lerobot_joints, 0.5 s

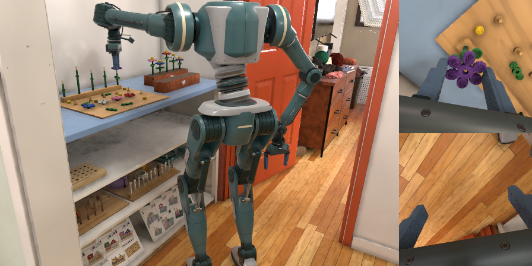R joints 1 48 -82 74 -164 27 -111, 106 -340 502, 0 0 -100, -1 100 0, 110. L joints 103 52 -114 71 -78 80 -91, 542 399 988, 0 0 -100, -96 30 0, 47. Torso joints 432. Base. Camera -1232 600 1283, 87 -33 -36, -35 -94 1
{"right_j1.pos": 1.3, "right_j2.pos": 48.3, "right_j3.pos": -81.6, "right_j4.pos": 73.6, "right_j5.pos": -163.6, "right_j6.pos": 26.8, "right_j7.pos": -110.9, "right_grip.pos": 100, "left_j1.pos": 103.1, "left_j2.pos": 52.0, "left_j3.pos": -114.2, "left_j4.pos": 71.2, "left_j5.pos": -78.1, "left_j6.pos": 79.6, "left_j7.pos": -90.8, "left_grip.pos": 43, "t1.pos": 432.2, "forward.pos": 0.0, "left.pos": 0.0, "turn_left.pos": 0.0}

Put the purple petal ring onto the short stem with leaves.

{"right_j1.pos": 1.3, "right_j2.pos": 48.3, "right_j3.pos": -81.6, "right_j4.pos": 73.6, "right_j5.pos": -163.6, "right_j6.pos": 26.8, "right_j7.pos": -110.9, "right_grip.pos": 100, "left_j1.pos": 101.7, "left_j2.pos": 51.9, "left_j3.pos": -114.3, "left_j4.pos": 71.0, "left_j5.pos": -78.4, "left_j6.pos": 78.3, "left_j7.pos": -90.8, "left_grip.pos": 33, "t1.pos": 432.2, "forward.pos": -0.1, "left.pos": -0.1, "turn_left.pos": 0.0}
